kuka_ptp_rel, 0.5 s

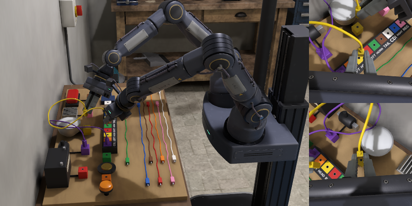R joints -21 52 -5 72 9 27 -38, 663 43 120, 46 45 -77, 70 -71 0, 12. L joints 12 33 18 98 -1 23 -49, 582 123 121, 46 -46 -76, -71 -71 0, 12. Torso joints 505. Camera 539 1444 913, -9 -87 -48, -100 10 0

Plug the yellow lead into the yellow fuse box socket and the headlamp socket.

R: PTP_REL {A1 1.25, A2 1.66, A3 0.98, A4 0.95, A5 0.10, A6 -2.64, A7 -1.11}
R: GRIP(0.0)
L: PTP_REL {A1 1.41, A2 2.42, A3 0.47, A4 0.87, A5 -0.09, A6 -3.02, A7 -1.32}
L: GRIP(0.0)
